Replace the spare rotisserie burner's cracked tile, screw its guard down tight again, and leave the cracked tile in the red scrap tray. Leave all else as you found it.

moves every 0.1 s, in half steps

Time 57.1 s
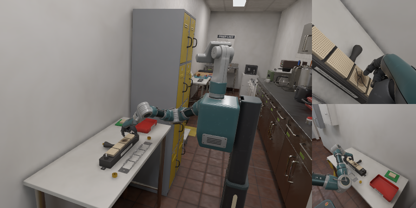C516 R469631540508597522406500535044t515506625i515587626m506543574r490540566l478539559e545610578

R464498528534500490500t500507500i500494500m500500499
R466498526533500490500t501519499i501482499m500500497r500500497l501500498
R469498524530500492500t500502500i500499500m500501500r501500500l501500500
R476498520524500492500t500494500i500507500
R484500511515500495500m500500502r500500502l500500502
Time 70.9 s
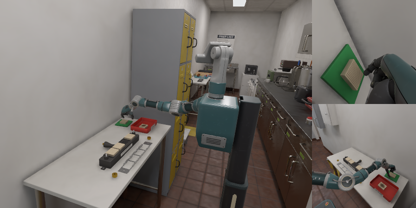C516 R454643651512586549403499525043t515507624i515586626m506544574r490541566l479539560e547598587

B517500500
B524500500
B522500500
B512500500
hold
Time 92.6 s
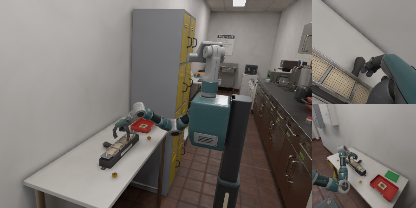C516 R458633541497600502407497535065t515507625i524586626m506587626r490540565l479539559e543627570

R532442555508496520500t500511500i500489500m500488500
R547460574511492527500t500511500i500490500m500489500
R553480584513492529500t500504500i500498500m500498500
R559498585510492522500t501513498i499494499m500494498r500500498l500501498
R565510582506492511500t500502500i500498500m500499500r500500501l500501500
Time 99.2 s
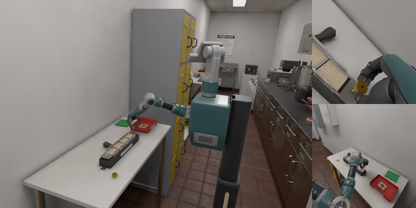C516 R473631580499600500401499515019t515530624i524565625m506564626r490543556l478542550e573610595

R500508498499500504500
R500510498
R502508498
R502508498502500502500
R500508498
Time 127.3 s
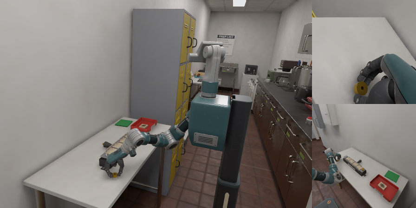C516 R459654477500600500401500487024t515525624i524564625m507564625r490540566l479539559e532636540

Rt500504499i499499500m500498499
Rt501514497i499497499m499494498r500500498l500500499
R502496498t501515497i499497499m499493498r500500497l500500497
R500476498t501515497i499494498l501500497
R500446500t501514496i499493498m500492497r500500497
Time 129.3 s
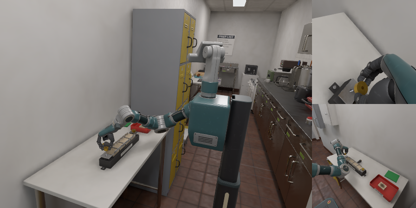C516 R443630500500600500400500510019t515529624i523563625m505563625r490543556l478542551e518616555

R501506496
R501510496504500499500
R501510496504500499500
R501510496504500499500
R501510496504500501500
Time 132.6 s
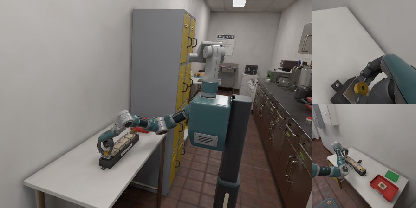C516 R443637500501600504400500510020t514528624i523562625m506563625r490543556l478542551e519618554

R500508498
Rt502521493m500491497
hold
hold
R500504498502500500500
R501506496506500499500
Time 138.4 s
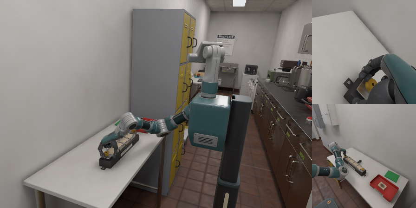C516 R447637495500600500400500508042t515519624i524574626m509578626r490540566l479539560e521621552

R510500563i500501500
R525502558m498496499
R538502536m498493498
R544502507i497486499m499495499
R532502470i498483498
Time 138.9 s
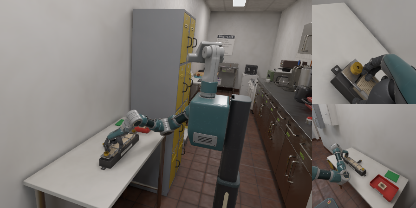C516 R454637505499600500401499510043t515519624i522578626m506575626r490540566l479539560e528623561

R515502444i500485498
R495500432
R481502441i501499500m501501500
R467504461i501504501m501507501
R458506494i501505501m502509502
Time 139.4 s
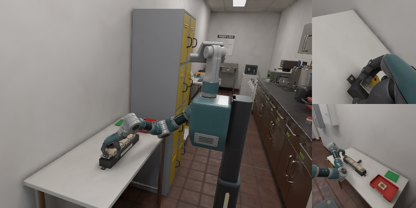C516 R450638492500600500400500509037t515519624i523571625m506572625r490540566l479539560e522623551

R470502531i500505501m501507502e498486520
R490500551m501505501
R512498564
R528502556m498496499
R538502534m498494499
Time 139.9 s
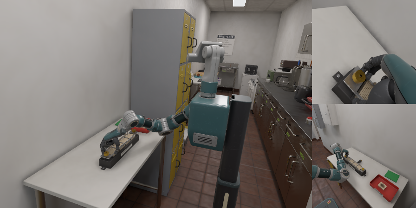C516 R449638504499600500400499509048t515519624i525586626m507578626r490540566l479539560e525622559

R542502504i498486499m499496499
R532502470i499484499
R515500444i501486499m500498500
R495500432
R481502441i501501500
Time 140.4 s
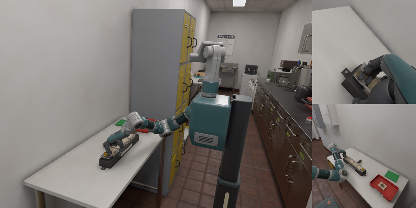C516 R454637496499600500401499510034t515519624i523569625m505567623r490540566l479539560e525623555

R467506461i500504501
R460508494i500505501m502509503
R472504529m501508502
R492498551e511490537
R510498563m499503500
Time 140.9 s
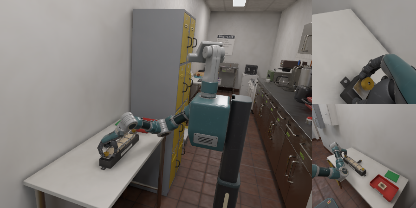C516 R447638498499600500400499509045t515519624i524575626m509583627r490540566l479539560e522622554

R525500560i500501500m498496499
R540502536m498494499
R546502505i498487499m499496499
R535500468i499485499
R513500441i500488499m500498500
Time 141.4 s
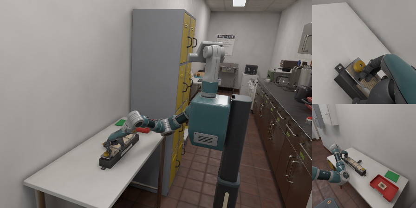C516 R455638502499600500401499510039t515519624i523571625m506575625r490540566l479539560e528623560

R494502427i501495499m500499500
R478502437i501500500
R463506458i501504500m501507502
R456506494i500505501m502508503
R473500531m501502501
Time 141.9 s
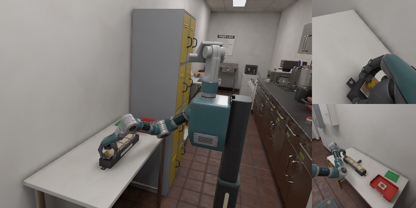C516 R447639493500600500400500509040t515519624i524573625m506575626r490540566l479539560e521622550

R490496549500496500500e511490539
R488496540500484500500i500501500m499498499e508484540
R477496522500474500500m498494498
R483498503500480500500
Rm500499500
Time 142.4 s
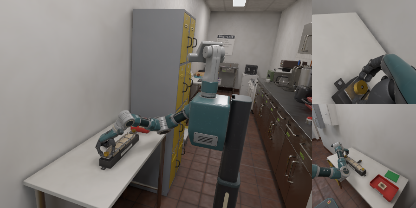C516 R443638500500600500400500496040t515519624i523574625m506574625r490540566l479539560e522619557

hold
Rm500501500
hold
R500498500
R500498500t500504500i500497500m500497500
Rt500505500i500495500m500496500
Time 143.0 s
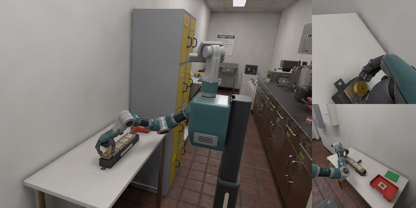C516 R443638500500600500400500496040t515519624i523574625m506574625r490540566l479539560e522619557

R502500498t500505500i500495500m500496500
Rt500505500i500495500m500496500
Rt500504500i500495500m500496500
Rt500504500i500495500m500496500
Rt500505500i500495500m500496500
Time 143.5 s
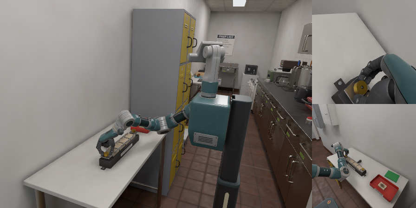C516 R443638500500600500400500496025t515527625i524566626m506567625r490540566l479539560e522619557

Rt500505500i500500499m500496500
Rt500500499m500496501
Rt500507498i499495499m500498499
Rt501518495i499488498m500493497r500500497l500500498
Rt502518495m500493496l501500497
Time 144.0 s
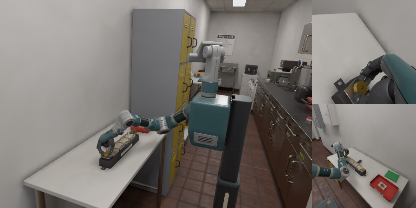C516 R443638500500600500400500496021t515529624i524565625m506565625r490540566l479539559e522619557

R502500498500502500500t502521493i499489496m500491496r500500497
R500498498500514500500t502521493i498488496r500500497l501500497
R500498498500526500500r500500497
R501498496502532502500t503521493m499491496r500500497l500500497
R501498496502534502500r500500497
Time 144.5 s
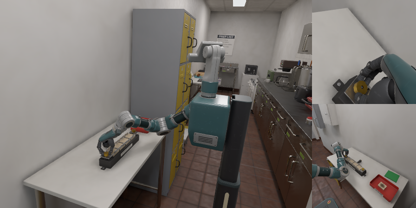C516 R443638500500600500401500511020t514530624i525564625m507565625r490540561l479539555e521620554

R500498498500534502500
R500496498500534500500r500501497l500501498
R502496498502534500500
R502496498502534500500
R502496498500534502500t503524491i497487496m500490496r499501499l500501499
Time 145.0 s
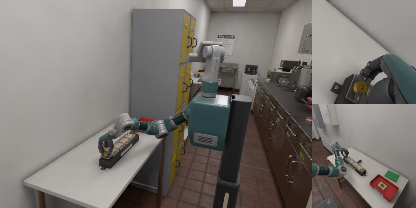C516 R443638500500600500409500541020t515530624i524564625m506564625r491541557l479540552e519621547

R502496498500532502500t503521493i498488497m500491497
R502496498502532502500i498488496m500491496r499501499l500501499e485494475
R500496498502530500500t503524491i498486495m499489495r500502499l500501499
R500496498502520500500t503521493i497488496m499490496
Rt503524491i497487495m499489495
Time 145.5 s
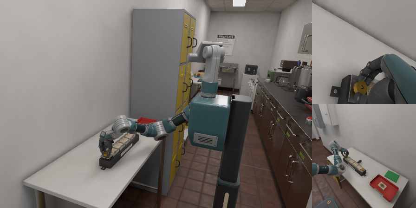C516 R443638500500600500423500563019t515530624i524564625m506564625r490543556l478541551e516621540

R502496498500500500500t504527490i497485495m500488495
Rt504530488i497484494m500487494
Rt503521493i498488497m500491496
Rt501506498i500497499m500497499
Rt500499500i500501500m500501500
Rt500498500m500501500
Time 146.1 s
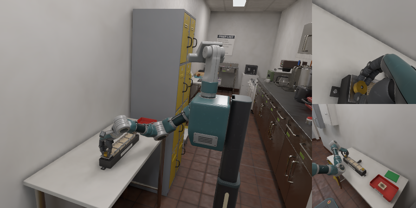C516 R443638500500600500423500563022t515529624i524565626m506565625r490543556l478542551e516621540

Rt500498500i500502500m500502500
Rt500498500i500502500m500502500
Rt500494500i500506500m500506500r500499502l500499501
Rt500492500i500507500m500507500r500498504l500499503
Rt500494500r500497505l501498506
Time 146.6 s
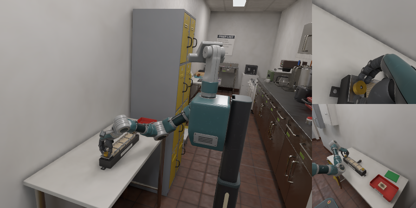C516 R443638500500600500423500563034t515522624i524572626m506571625r490542558l478541552e516621540

Rr500499506
Rl500499502
Rr500501503l500500502
R502500498500498500500r500500502
R502500498500486500500r500500502
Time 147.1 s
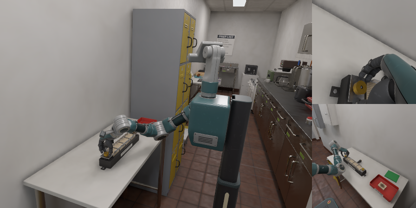C516 R443638500500600500422500563040t515519624i524574626m506574625r490541564l478539557e516621540

R500500498500474500500l500500502
R500500498500468500500r500499501
R502500500500468500500
R502500498500466500500l501500501
R500500498500468498500
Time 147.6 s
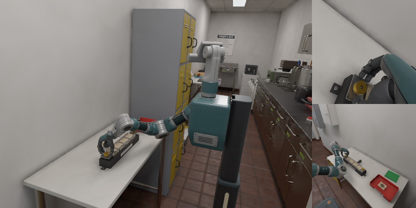C516 R443638500499600501408499540040t515519624i524574626m506574625r490540566l478539559e519621547

R500498498498468498500
R504498499498468500500
R517502497500468500500
R531504500500470500500e521502537
R533502521500482500500e528502544
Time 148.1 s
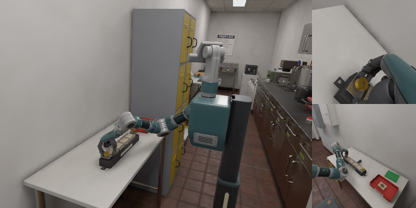C516 R446638500500600500401499512042t515519624i524577626m506575625r490540566l479539560e522621555

R533500537m501499500e532504543
R541502528i498492499e531508530
R544502505i497486499e520510514
R533500468i498484498e500508490
R513500441
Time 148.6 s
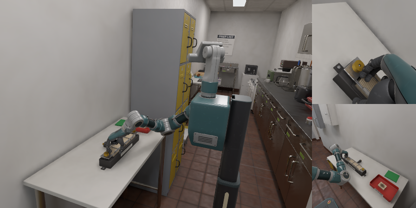C516 R455638504499600500400499510039t515519624i523572625m507574625r490540566l479539560e528623561

R491500429i501498500
R476502436i501503501
R462504452i501504501m501506502
R455506491m501508502
R473500533i500502500
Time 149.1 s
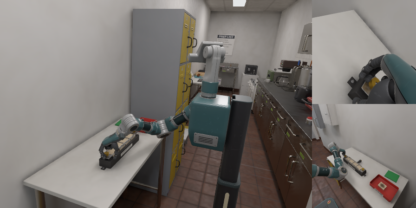C516 R448638492500600501400500510039t515520624i524573625m506574626r490540566l479539560e521622550

R497496558m500501500
R518498565m499498500
R529500559m498493499
R540502536m499492498
R546502507i496486499m500497499
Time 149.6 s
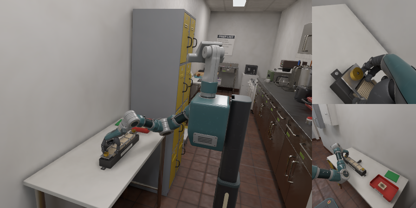C516 R451638506499600500400499510045t515519624i524584626m506574625r490540566l479539560e527623560

R535500468i498485499m501500500e499504494
R513498443i500492499
R491500431i501498500m500501500
R478502435i501503500
R464506454i501504501m501507502
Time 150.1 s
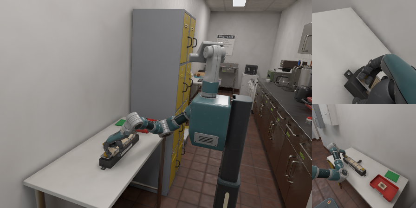C516 R453637494499600500401499510035t515519624i523571625m505568623r490540566l479539560e523623553

R454506493m501508503
R473500533
R492496551498496502500m501500500
R488496542500482500500m500498499
R479496522500474500500m498494499
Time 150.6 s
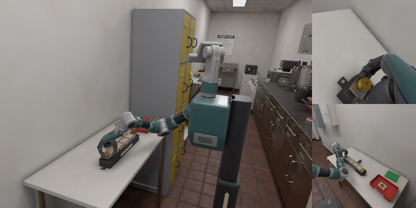C516 R446638499500600500400500504041t515520624i524574626m507578626r490540566l479539560e523621556

R483496503500480500500m499495499
Rm500499500
hold
Rm500501500
hold
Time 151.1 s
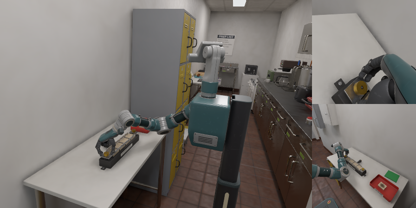C516 R443638500500600500400500495040t515519624i524574626m506574625r490540566l479539560e522620557

hold
R500500498
R500502498
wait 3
R502498498
Rt500503500i500496500m500497500
Rt500505500i500494500m500495500
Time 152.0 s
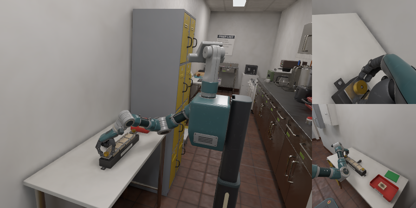C516 R444638500500600500400500495037t515521624i524572626m506573625r490540566l479539560e522620557

R501498496i500494500
Rt500504500i500494500m500495500
Rt500504500i500494500m500495500
Rt500504500i500494500m500495500
Rt500504500i500498500m500495500
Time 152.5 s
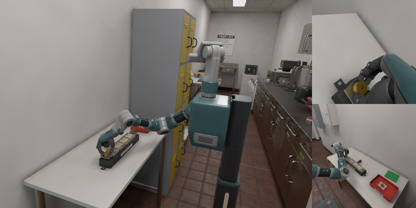C516 R443638500500600500400500495023t515527624i524565626m506566625r490540566l479539560e522620557

Rt500504500i499499499m500495500
Rt500505499i499494499m500498499
Rt501516495i498488496m500493496r500501498l500500498
R502500498500502500500t502522493i498485496m499490495r500500497
R502500498500514500500t502521493l501500497
R502498498500526500500t502521493m500490496r500500497
R502498498500532500500t502522492i497485495m500489496r500500497l501501497
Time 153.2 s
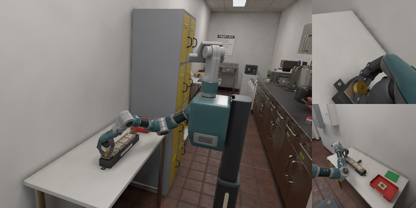C516 R443638500500600500400500505019t514530624i525563626m506564625r490540563l479539557e522620555

R502498498502534502500t504523492r500500497e488500479
R502498498502534502500t505526490i497484494m499486494r500500497l500500498
R502498498502534500500t507528489i496483494m499484494r500500497l500500498
R502498500500534500500t508529489m499484493l500500498
R502498500500532500500t509529489i496483494r499501498l500501498
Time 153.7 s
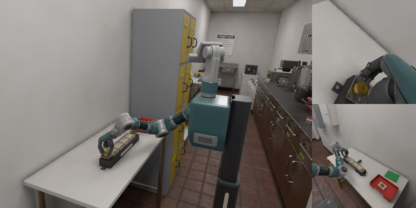C516 R443638500499600500406500534018t511530624i524562626m506565625r491540558l479540553e519621549

R504498501500526500500
R504498501502518500500
R504496501502514500500t511529488r500501499l500501499
R502498500500496500500
hold
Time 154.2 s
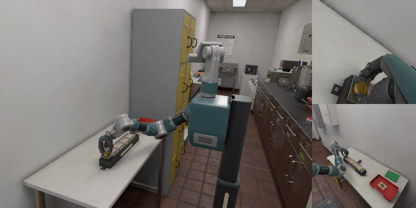C516 R443638500499600500411499545018t511530624i525562626m506564625r490541557l478542551e518622546

Rt512530488r500502499
R502498498500502500500
hold
Rt508520494i497488496m500489496
Rt502505499i499497499m500497499r500499500
Rt500499500i500501500m500501500
Rt500499500i500501500m500501500
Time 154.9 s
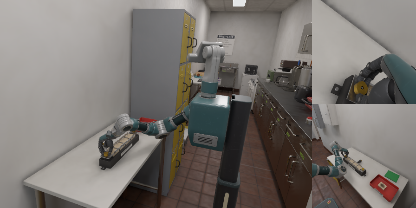C516 R443638500499600500410499544021t511529624i525563626m506566626r490542556l478542551e518622546

Rt501498500i500502500m500501500
Rt501498500i500502500m500502500
Rt501494500i499508499m500506499r500499502l500499501
Rt502492500i499512499m500510499r500499504l501497503
Ri499509499m500506500l500498505
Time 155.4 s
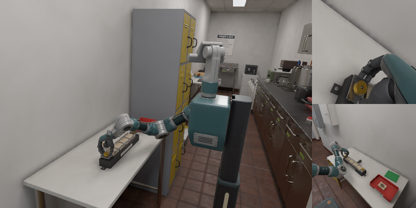C516 R443638500499600500410499544038t513521624i524574625m506574625r490541559l479540553e518622546

Rt502497500i499503500r500499506l500499503
Rl500500502
Rr500500504l501500502
Rr500500502
Rr500500502l500500502
R502492498l500500502
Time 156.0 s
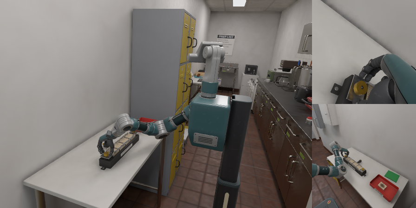C516 R443638500499600500410499544040t514519624i523575626m506575626r490540565l479539557e518622546

R500474498
R502452498500500502500t501496500i500504500m500504500e479468514
R508432500498500512500t501492500i500507500m500507500l500500501e476452538
R516424503496500522500e484448552
R522434504495500527500e500466551
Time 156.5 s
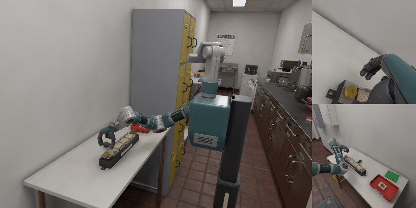C516 R445625500491600498411493544052t515513624i523580626m506581626r490540566l478539559e514613552

R526446503494500531500e512486541
R526454501496500532500
R527456499496500532500
R523460498496498532500
R520464500495498527500
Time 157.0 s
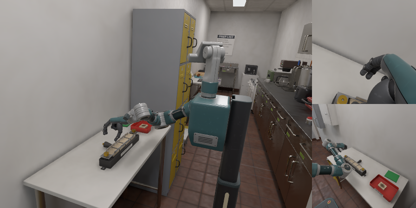C516 R450612501463593494416469545055t515512624i523581626m506582626r490540566l478539560e519613561

R516472501496500520500
R510482500497500514500
R505492497
hold
hold
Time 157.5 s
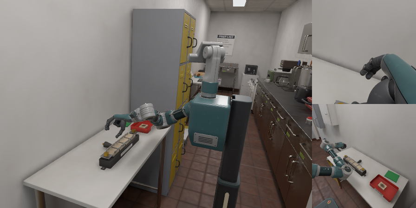C516 R452607501453588491420462546055t515512624i523581626m506582626r490540566l478539560e521614563

hold
hold
hold
hold
hold
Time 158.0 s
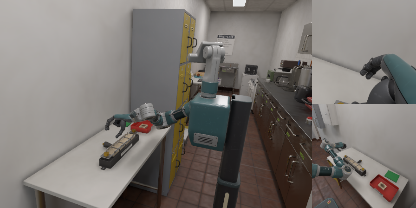C516 R452607502453588491420462546055t515512624i523581626m506582626r490540566l478539560e521614563

hold
